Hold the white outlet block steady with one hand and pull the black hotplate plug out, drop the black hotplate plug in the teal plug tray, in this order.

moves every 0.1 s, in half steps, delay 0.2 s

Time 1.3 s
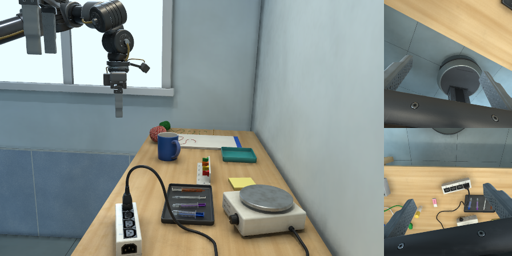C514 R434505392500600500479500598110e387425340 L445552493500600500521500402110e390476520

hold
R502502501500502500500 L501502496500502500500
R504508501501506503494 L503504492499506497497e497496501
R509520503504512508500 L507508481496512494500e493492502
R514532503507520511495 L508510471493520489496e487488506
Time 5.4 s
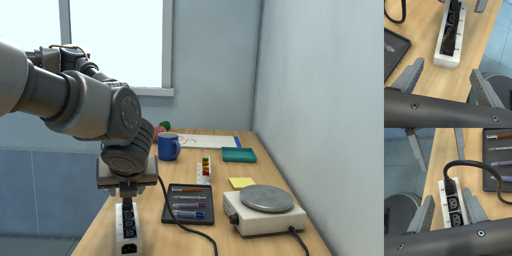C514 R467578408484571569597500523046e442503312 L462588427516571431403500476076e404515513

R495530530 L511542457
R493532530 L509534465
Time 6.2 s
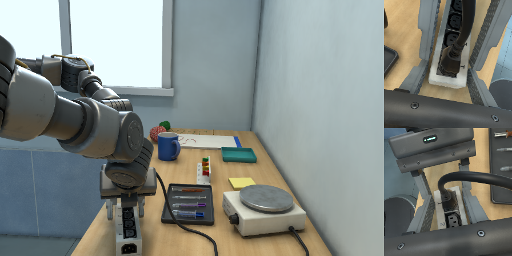C514 R466588418483571569597500523046e445510321 L465599416516571431403500477062e410522502

R498500499500500500460 L500500500500500500490
R498500499500500500460 L500500500500500500490
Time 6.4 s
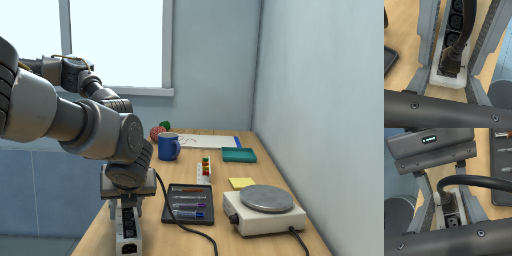C514 R465589419484571569597500523046e445511322 L465599416517571431403500476050e410522502

R500500500500500500460
R500500500500500500468e501492503
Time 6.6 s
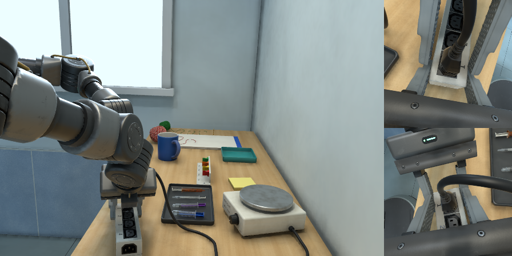C514 R465589419484570569597500523046e445511322 L465599416517571431403500476050e410522502

hold
hold
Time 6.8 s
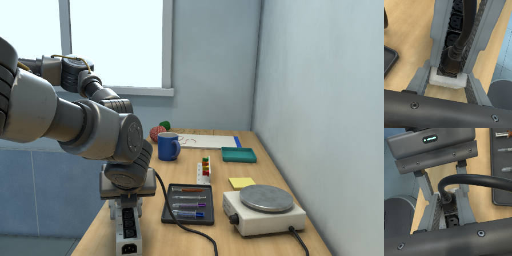C514 R465589419484570569597500523022e445511321 L465599416517571431403500476050e410522502

hold
hold
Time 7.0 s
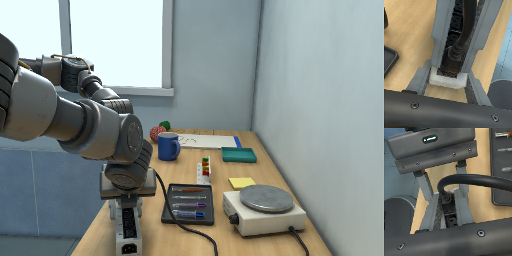C514 R465589419484570569597500523021e445510322 L465599416516571431403500476050e410522502

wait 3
R500498500 L500506500
R500496500 L500510500
R500490500 L500514500
R500484500 L500516500
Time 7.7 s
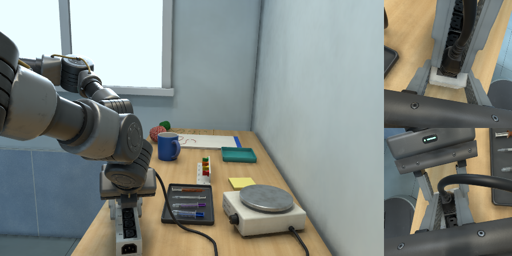C514 R465589419484570569597500523021e445510322 L465599416516571431403500476050e410522502

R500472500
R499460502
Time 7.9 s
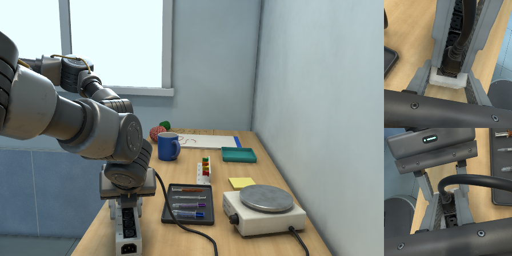C514 R465589418484571569597500523021e445510322 L465599416516570431403500477050e410522502

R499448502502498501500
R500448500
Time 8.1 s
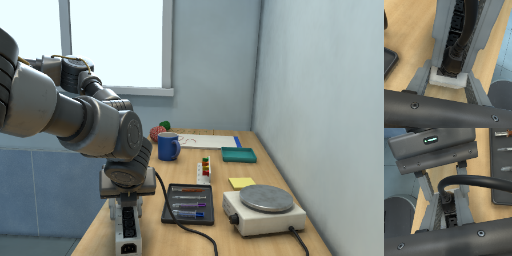C514 R465588418484571568597500523021e445509322 L465598416516570430403500477050e410523502

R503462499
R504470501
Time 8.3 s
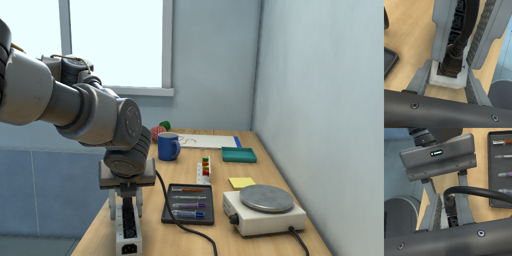C514 R465582418484571569597499524022e444506321 L465599416517571431403500477050e410523502

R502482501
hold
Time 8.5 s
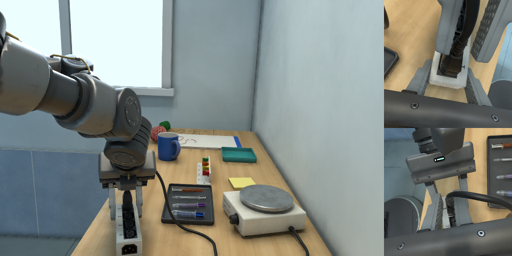C514 R465578418484571569597500524011e444504320 L465599416517571431403500477050e410523502

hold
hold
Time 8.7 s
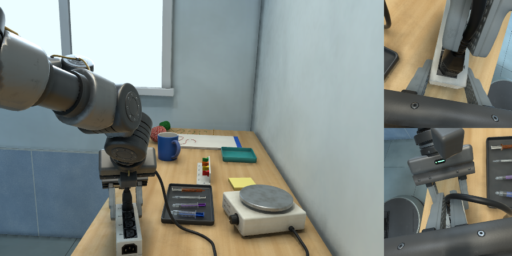C514 R465577418483571568597500524008e444502320 L465599416517570431403500477050e410523502

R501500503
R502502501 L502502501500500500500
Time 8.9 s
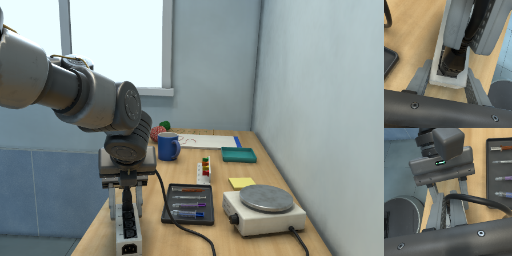C514 R465577418484571569597500524008e444502320 L465599416517571431403500477050e410523502

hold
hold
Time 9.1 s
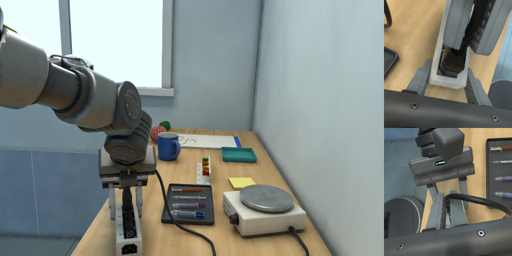C514 R465577418483571569597500524008e444502320 L465599416517571431403500477050e410523502

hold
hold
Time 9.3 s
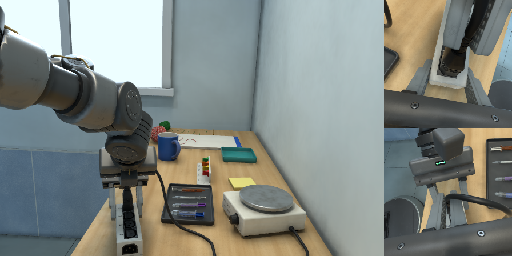C514 R465577418483571569597500524008e444502320 L466599416516571431403500477050e410523502

R500502500500500500533
hold
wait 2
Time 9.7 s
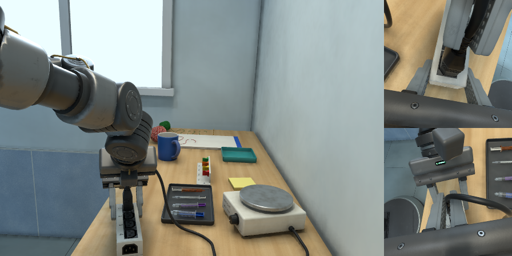C514 R465577418483571569597500524008e444502320 L466599416516571431403500477050e410523502

hold
hold
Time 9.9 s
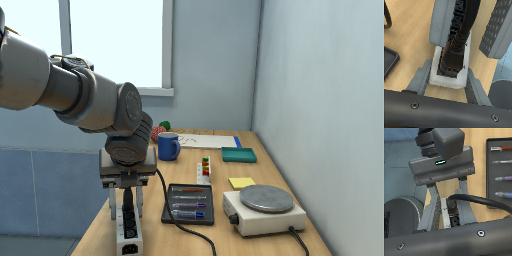C514 R465577418483571569597500524032e444502320 L466599416516571431403500477050e410523502

hold
R500510500
R500522500
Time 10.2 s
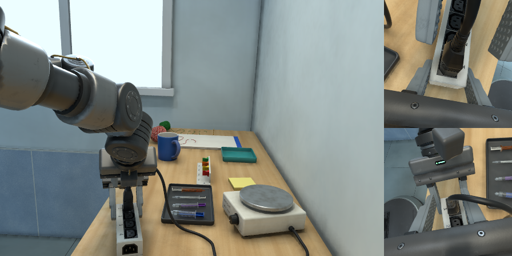C514 R465577418483571569597500524041e444502320 L466599416516571431403500477050e410523502

R500536500
R502540501
